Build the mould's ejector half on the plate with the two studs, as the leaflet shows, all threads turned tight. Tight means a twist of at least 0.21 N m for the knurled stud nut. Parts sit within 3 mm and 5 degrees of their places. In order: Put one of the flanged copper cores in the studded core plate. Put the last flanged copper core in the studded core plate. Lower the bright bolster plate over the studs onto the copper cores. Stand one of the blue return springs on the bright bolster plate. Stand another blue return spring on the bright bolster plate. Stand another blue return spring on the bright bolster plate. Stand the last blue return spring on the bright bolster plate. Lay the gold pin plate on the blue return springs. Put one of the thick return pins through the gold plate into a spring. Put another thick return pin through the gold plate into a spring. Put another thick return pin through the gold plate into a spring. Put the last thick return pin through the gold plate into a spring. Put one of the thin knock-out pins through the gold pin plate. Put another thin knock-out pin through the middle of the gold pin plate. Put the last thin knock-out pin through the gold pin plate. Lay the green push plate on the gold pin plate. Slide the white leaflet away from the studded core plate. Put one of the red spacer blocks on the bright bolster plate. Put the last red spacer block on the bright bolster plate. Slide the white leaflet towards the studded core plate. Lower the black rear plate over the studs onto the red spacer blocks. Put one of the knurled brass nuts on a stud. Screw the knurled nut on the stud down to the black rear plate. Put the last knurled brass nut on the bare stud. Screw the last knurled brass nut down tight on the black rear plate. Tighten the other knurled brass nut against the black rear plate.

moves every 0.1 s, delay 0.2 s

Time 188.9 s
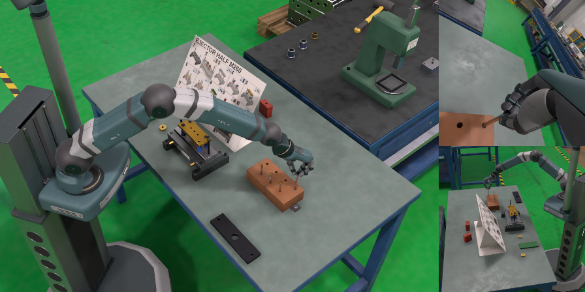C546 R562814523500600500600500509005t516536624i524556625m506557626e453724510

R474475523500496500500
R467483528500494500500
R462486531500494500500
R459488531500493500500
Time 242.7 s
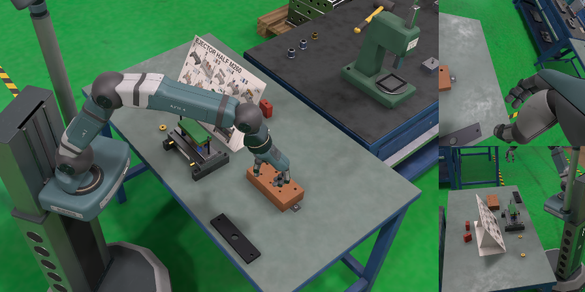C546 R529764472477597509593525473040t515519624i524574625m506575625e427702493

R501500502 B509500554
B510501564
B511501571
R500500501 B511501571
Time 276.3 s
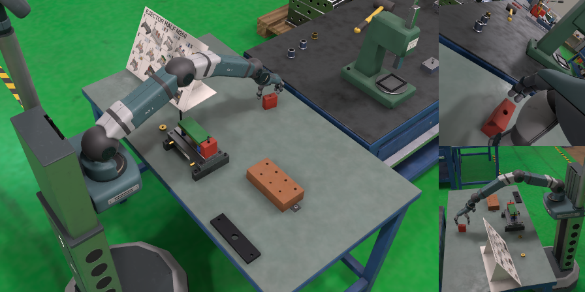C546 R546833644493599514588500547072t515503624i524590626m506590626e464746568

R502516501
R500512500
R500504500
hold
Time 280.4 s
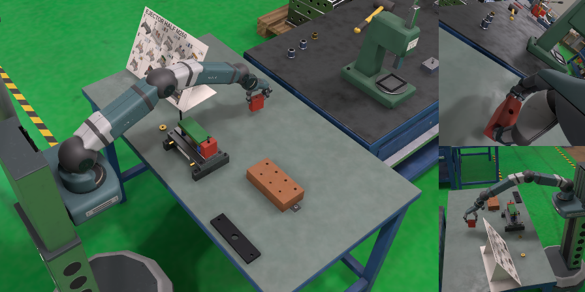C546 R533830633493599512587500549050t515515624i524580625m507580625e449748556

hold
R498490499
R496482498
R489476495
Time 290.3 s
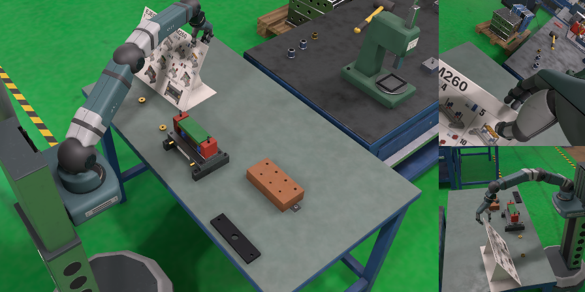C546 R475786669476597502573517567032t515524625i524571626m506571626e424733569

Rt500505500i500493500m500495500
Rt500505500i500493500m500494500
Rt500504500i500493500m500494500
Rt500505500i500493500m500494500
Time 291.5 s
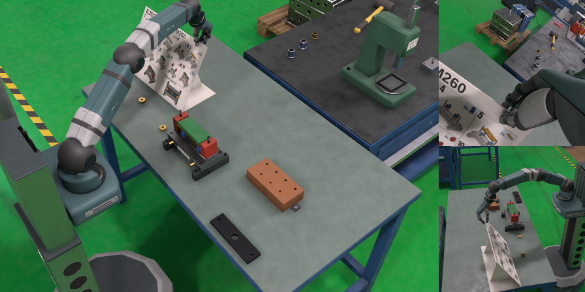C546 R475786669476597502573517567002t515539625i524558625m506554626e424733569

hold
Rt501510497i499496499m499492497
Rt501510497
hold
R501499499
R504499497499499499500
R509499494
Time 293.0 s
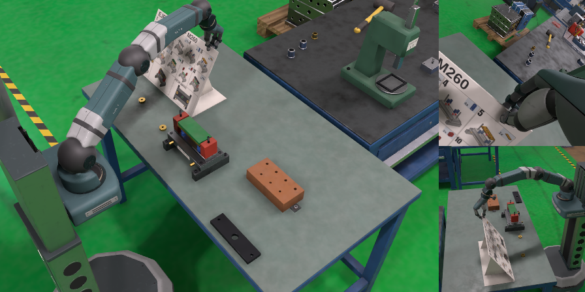C546 R487786659480598497572517568000t515540624i523555625m506553626e429733565

R523499477498500498500
R523499477498500498500
R522500477498500498500
R522500477498500498500
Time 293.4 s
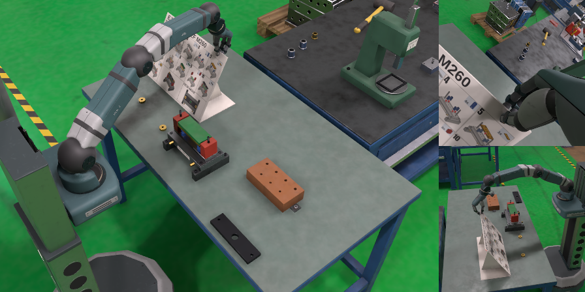C546 R496786650482598494572517568000t515540624i523555625m506553626e432731562

R522499477498500498500
R522499476498500499500
R522499476498500498500
R521499476498500498500
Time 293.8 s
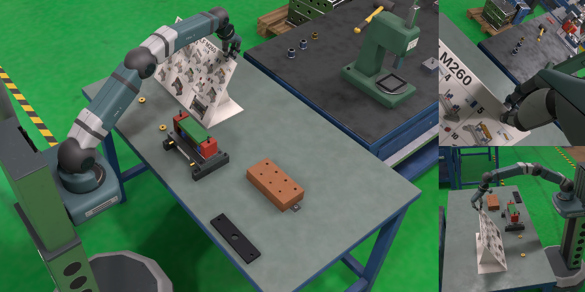C546 R505786641485599492572517567000t516540624i523555625m506553626e435729558

R521499476498500498500t499510497m500493496
R521500476
R521500475498500498500
R520499475498500498500
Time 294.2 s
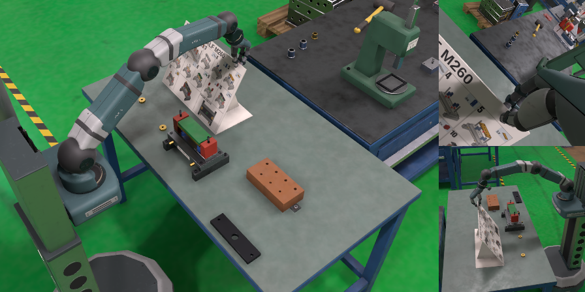C546 R514786632487599489572517567000t516540624i523555625m506553626e438729554

R520499474498500498500
R519500475498500498500
R517500475498500498500
R514500477498500498500
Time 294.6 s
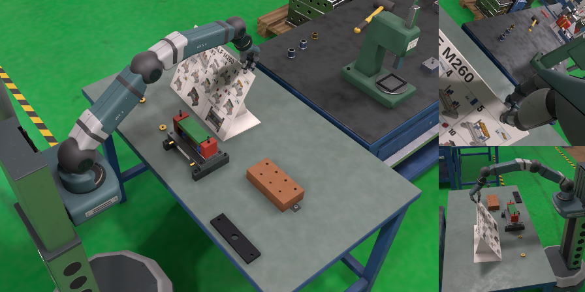C546 R522786622489599487573517566000t516540625i523556625m507553627e441728550

R511500481
R508500487499500499500
R504500493
hold
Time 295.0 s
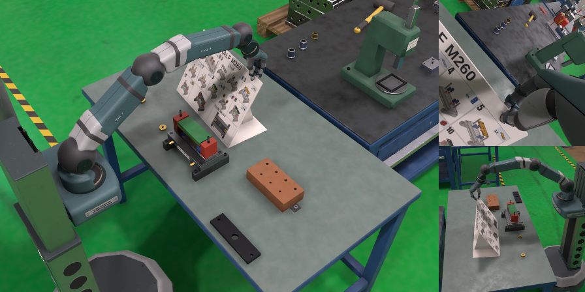C546 R528786613491598485573517566000t516540625i523556625m507553627e443726546

Rm499492495
R500500499
R500500499499499500500
R500499498498496499500
R499500498497493497500
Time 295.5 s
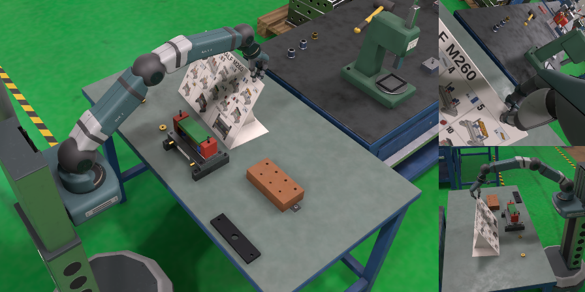C546 R529786611492598484573517566000t516540625i523556625m507553626e443726546

R497500497497490495500
R496500496496488495500
R497500496496489496500
R498500497496491496500
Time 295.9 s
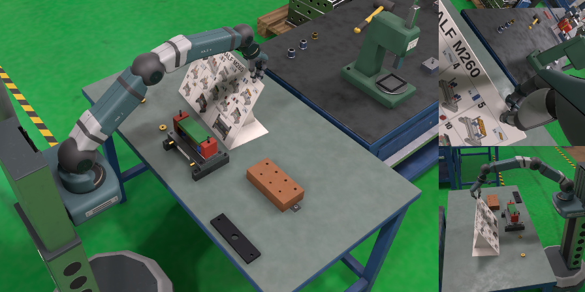C546 R529786610497598481568516572000t516540625i523556625m507552626e442725545

R499500499498494498500t497509497
hold
hold
Rt498507497i500496498m499495497
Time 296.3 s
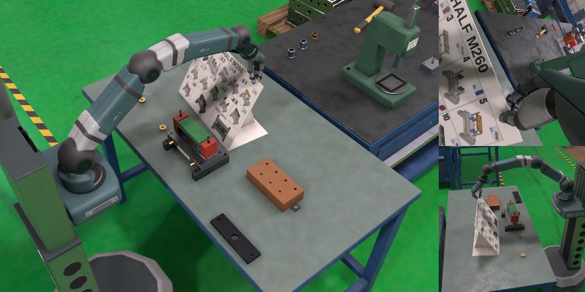C546 R528786609504597476559517579000t516540625i523557626m507552626e441723544

R500500499t499502499i500499499m500498499
Rt500499500i500501500m500501500
Rt500497500i499503500m500503500
Rt499495500i500505500m500505499
Rt499483500i500512500m500515500
Rt499486500m500515500
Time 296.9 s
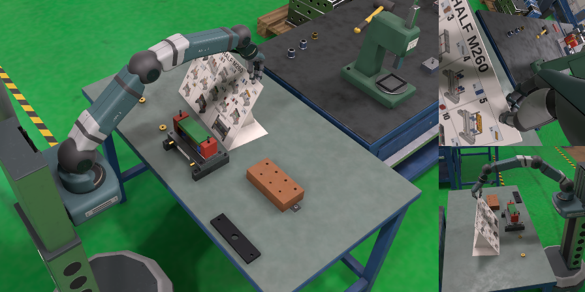C546 R528786609504597476559517579003t517539625i523559625m507554626e441723544

Rt499491500i500505500m499510500
hold
hold
R500498500
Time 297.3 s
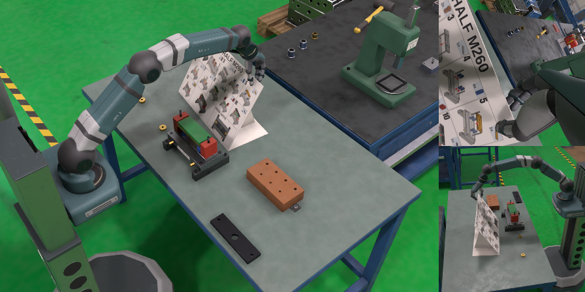C546 R528786609504597476559517579030t515524625i523570625m507569626e441723544

R500491500
R500484500
R500479500
R500480500
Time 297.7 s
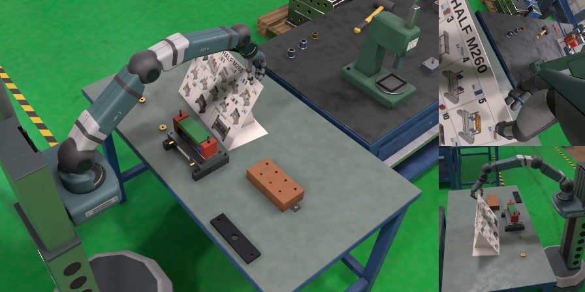C546 R528784609504597476559517579031t515524625i523569625m506570625e441723544

R500487500
hold
hold
hold
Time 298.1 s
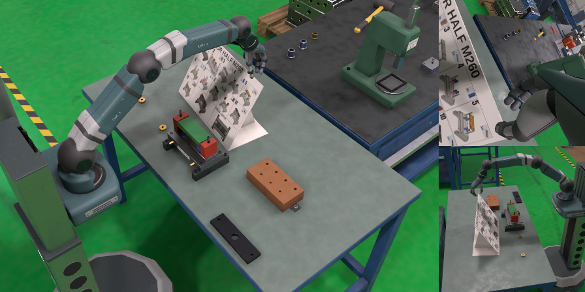C546 R528778609504597476559517579031t515524625i523569625m506570625e441722544

R501489498
R501479494501501500500
R503475482502504499500
R504479469503507498500t500495500i500505500m500505500
R505493459503509498500t500483500i500517500m500517500
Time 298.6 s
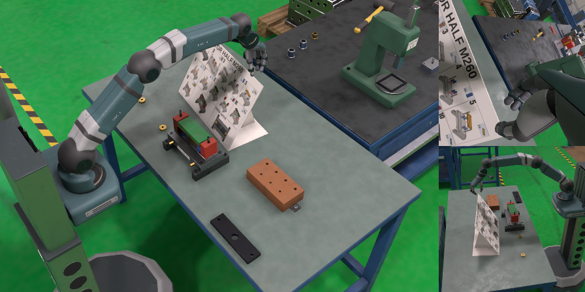C546 R529774608504597476559517579031t515524625i523569625m506570625e440722544

R505508454503510498500t500481500i500519500m500519500
R505519451503510498500
R503522448504511497500
R501524447504512497500m500501500
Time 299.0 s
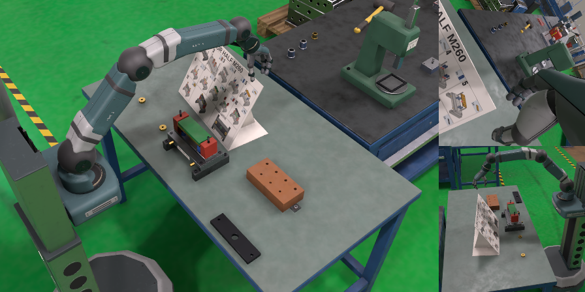C546 R530770593504598480568512572059t515510625i524584626m507584626e435712534

R499524446504512497500
R498525447504511497500
R496525447503511496500
R493526448504512496500
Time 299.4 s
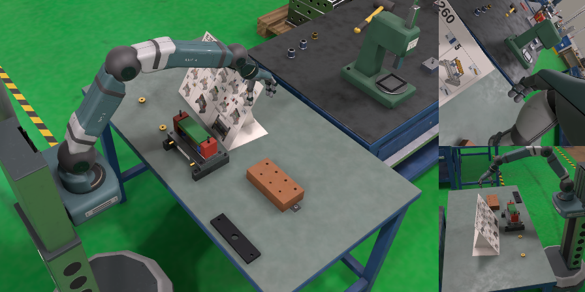C546 R531780572506599485580505560070t515504625i524589625m507589625e429704524

R491526448504512497500
R490526448503512497500
R489526448503512496500
R486527449503512496500
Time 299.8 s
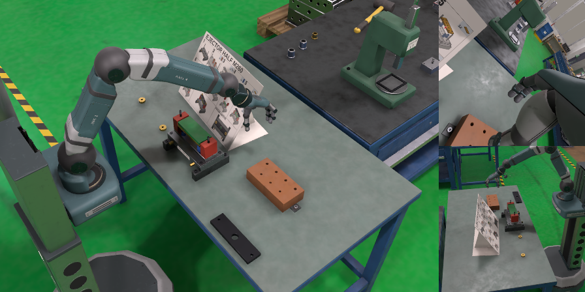C546 R528791552509599490589497546070t515504625i524589625m507589626e424700517

R484527450503512496500
R482527451503512496500
R480527452503513495500
R478528453503513495500
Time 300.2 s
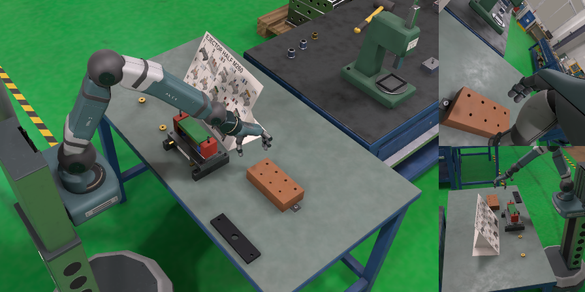C546 R523802531513599493595490529070t515504625i524589625m507589626e421698511

R476529454503513495500
R475529455503513495500
R473529456503513495500
R471529458503513495500
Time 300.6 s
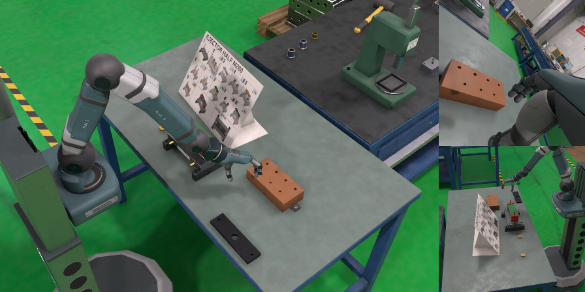C546 R514813513519598495598481511070t515504625i524589625m507589626e422698506

R470530460502513495500
R472529466502511495500
R477528473501509496500
R485527483501506497500
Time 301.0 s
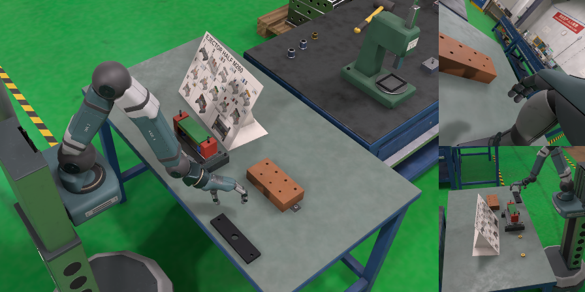C546 R503825496526597496596474492070t515504625i524589625m507589626e427701501

R493524490500503499500
R497515496
R499506498
hold
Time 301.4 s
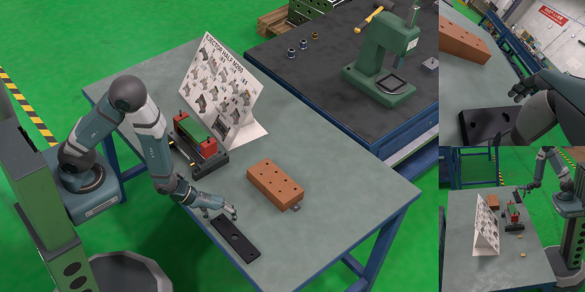C546 R496836489530595495594470483070t515504625i524589625m507589626e438708496

hold
hold
hold
R501505501
R501511501
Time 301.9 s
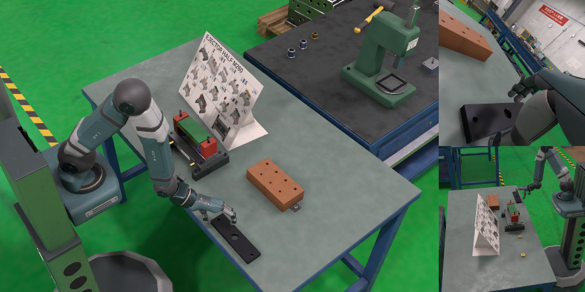C546 R496838488529595494594470483070t515504625i524589625m507589626e439709495

R501516501
R501517501
R504512504500499500500
R508506508500498500500
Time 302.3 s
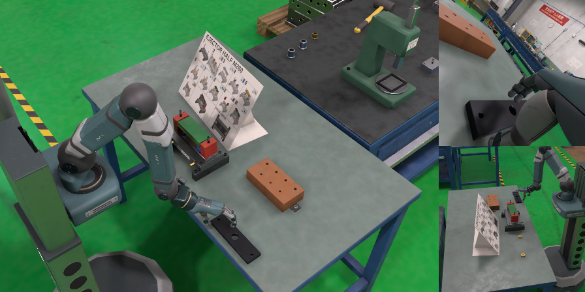C546 R496843489529595494594470483070t515504625i524589625m507589626e443712494

R512502512500497500500
R514501514500496500500t501501500
R516500515500496500500
R518500515500496499500t504504500
